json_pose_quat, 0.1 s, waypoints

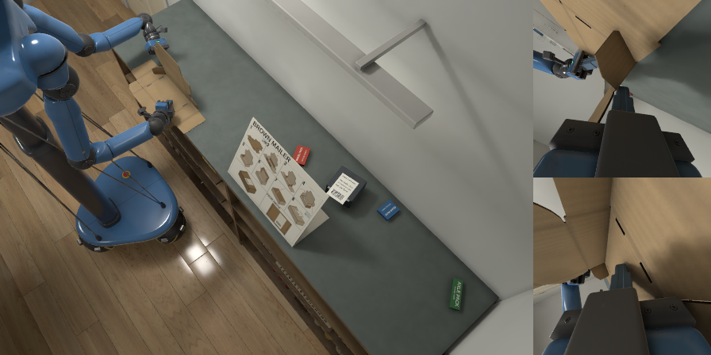R 419 -50 14, 60 66 -46, -30 -34 -89, 0. L 512 103 62, -13 -88 -47, 90 9 -42, 0. Base. Camera 80 -1269 1574, 26 37 -89, 79 -61 -2
{"right": {"position": [0.419, -0.050, 0.014], "rotation": [0.485, -0.798, 0.305, -0.188], "gripper": 0.000}, "left": {"position": [0.512, 0.103, 0.062], "rotation": [0.232, 0.491, 0.701, -0.461], "gripper": 0.000}, "base": [0.000, 0.000, 0.000]}

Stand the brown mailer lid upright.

{"right": {"position": [0.417, -0.050, 0.003], "rotation": [0.474, -0.803, 0.312, -0.183]}, "left": {"position": [0.493, 0.102, 0.053], "rotation": [0.305, 0.587, 0.641, -0.389]}}
